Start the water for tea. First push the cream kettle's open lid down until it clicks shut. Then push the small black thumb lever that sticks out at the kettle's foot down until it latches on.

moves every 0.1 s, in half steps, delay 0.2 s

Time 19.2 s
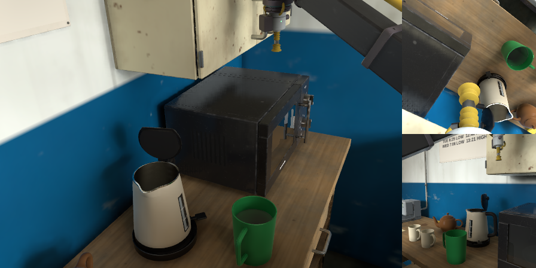C528 R546552471503600505529504404040e557515450

hold
R496504499502496502500
R487510495503492505500
R475520493508484510500
R465530491511476514500
R459536490515472517500
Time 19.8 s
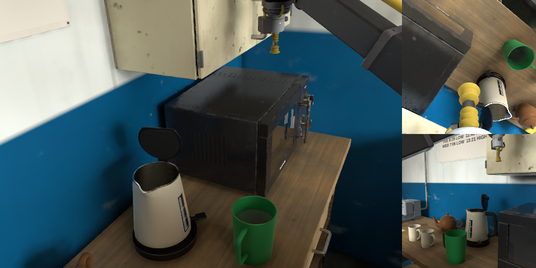C528 R543554470499600508535508407040e557517448

R453538489517470518500
R450538486519470518500
R448538484519470516500
R447538481519470516500
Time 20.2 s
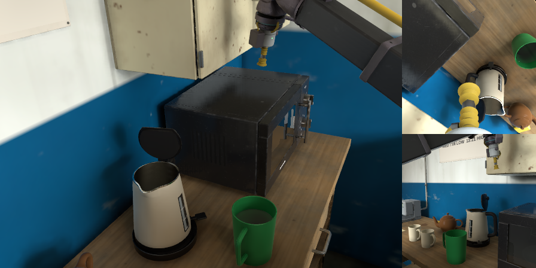C528 R535561468487598517549521416040e556523443

R444538483521472516500
R446538483524472515500
R448540484524472515500
R450542486526474515500
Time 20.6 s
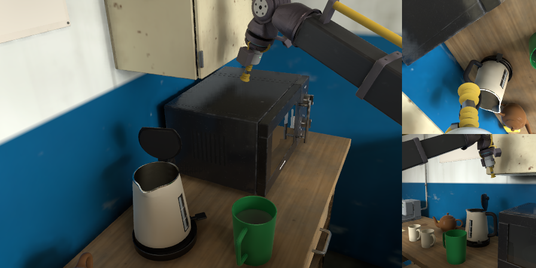C528 R524569465472592526562538431040e553532436

R451542490526476515500
R449544490528476514500
R449542492528476514500
R447542492530478514500
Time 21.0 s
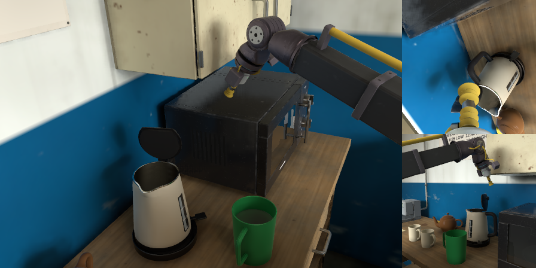C528 R512579462455582537568558455040e550547427

R443540489530478512500
R434540485531478510500
R426538481531478508500
R418536480530478504500
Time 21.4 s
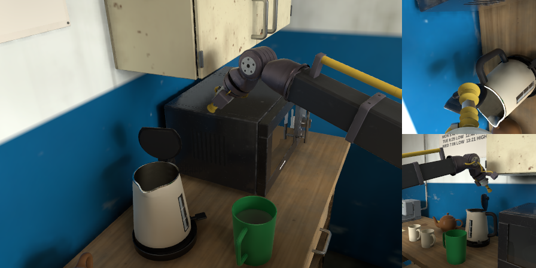C528 R502586460444570544568569477040e547557423

R414534481528480501500
R425530489520486500500
R445524497512492500500
R471516504
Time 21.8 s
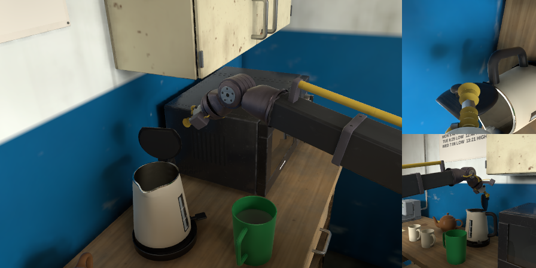C528 R485594457435559548568573502040e537568418

R489506504502498500500
hold
hold
R502500500
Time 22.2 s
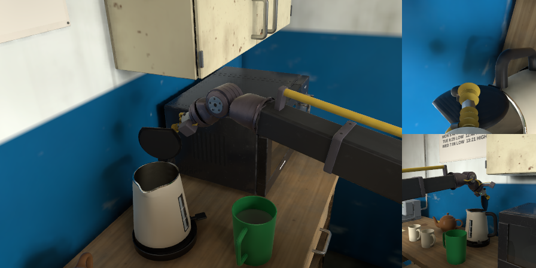C528 R479597457434557549568573506040e530572418

hold
hold
R498500491
R496502477502498498500
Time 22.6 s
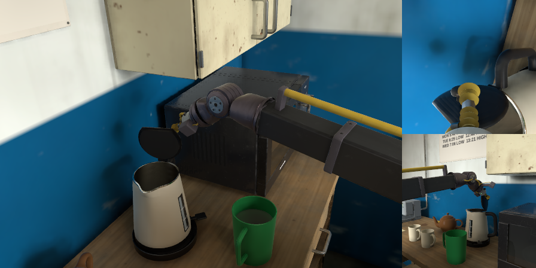C528 R479597457434557549568573506040e530572418

R492504466505496497500
R491504462507496495500
R490506457507494495500
R487510453507494495500
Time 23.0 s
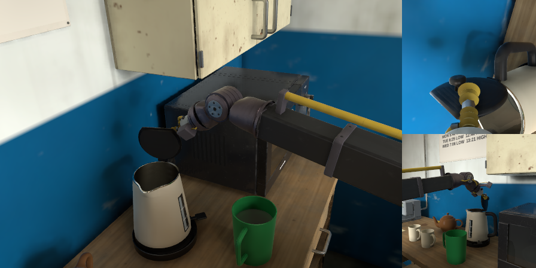C528 R478597452434557549569572509040e530573415

R484518448507492493500
R482528446507492493500
R482540446509492494500
R485550454509494494500
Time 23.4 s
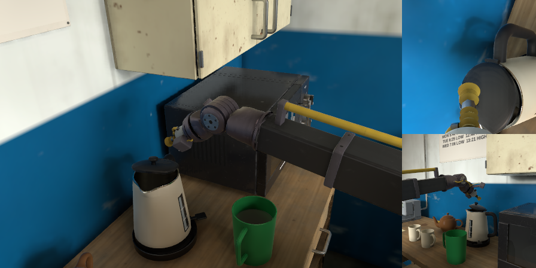C528 R475601441434557549572568517040e527576404

R487548465507494495500
R490540478503496496500
R494530487502496498500
R497526495
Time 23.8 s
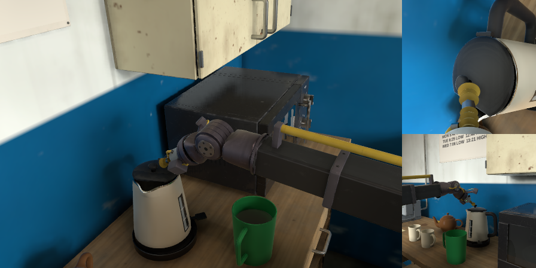C528 R472610433434557549573564523040e525584397

R498524500
R498520502500500498500
R500520502
R498522502
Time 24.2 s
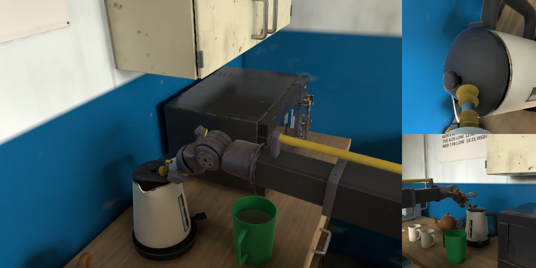C528 R471615433434557549573563525040e525588396

R497520504
hold
hold
R497496504
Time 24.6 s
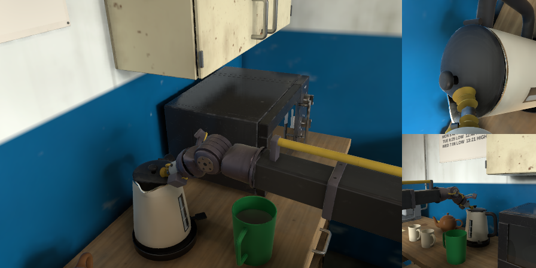C528 R471616433434557549573563525040e524590396

R504478503498502500500
R527460505494502499500
R557456509487502495500
R580482518482498488500
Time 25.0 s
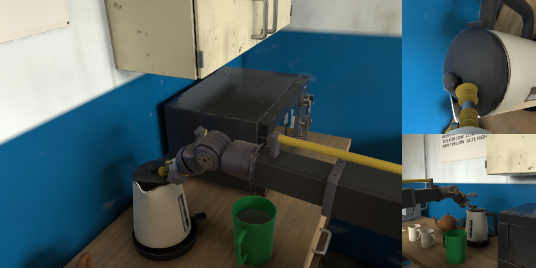C528 R473612433435559548574563523040e526585397

R584516527479496482500
R570556530480492478500
R549580530480490478500
R531596530484490478500
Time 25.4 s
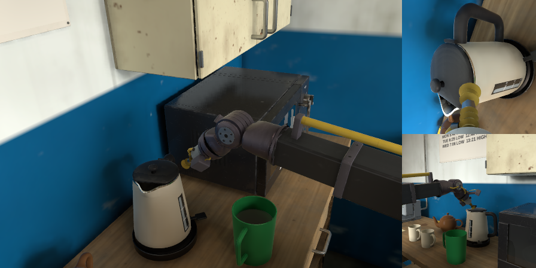C528 R487612437440570539579559517040e535581402

R521596531486490479500
R511600529488486479500
R501600527488484479500
R491594523489486482500
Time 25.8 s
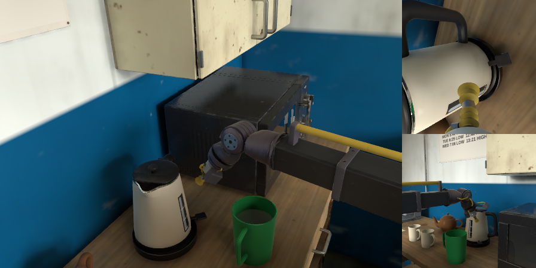C528 R494632443449582526586548517040e538591413

R485586515491486484500
R486566507494490491500
R489544502497494495500
R496520501498498498500
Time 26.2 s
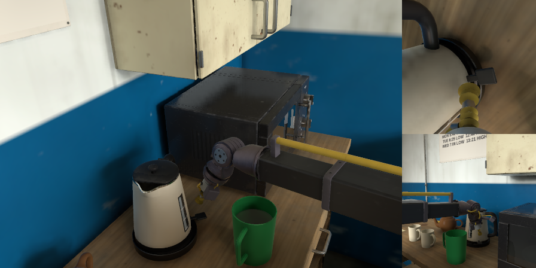C528 R491652447458589515589538524040e531607424

hold
R500500500
hold
hold
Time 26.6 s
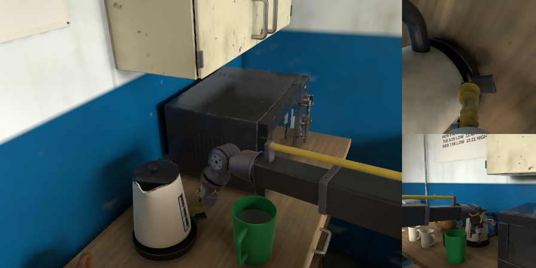C528 R491655448458590514589538524040e530609425

R500512500
R502522500
R500526500500502500500
R500524500
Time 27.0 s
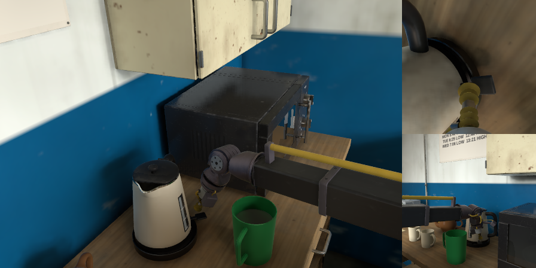C528 R491657447458590514589538524040e530611425

R500522500
R500520500
R500520500
R498520500
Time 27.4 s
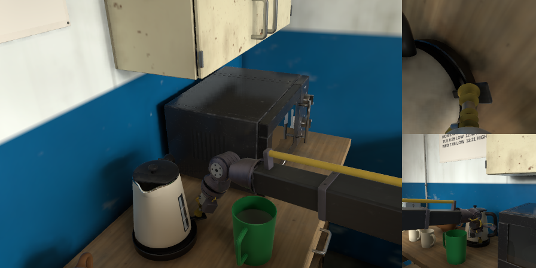C528 R491661448458590514590538524040e530614425

R498512500
hold
hold
R500504500
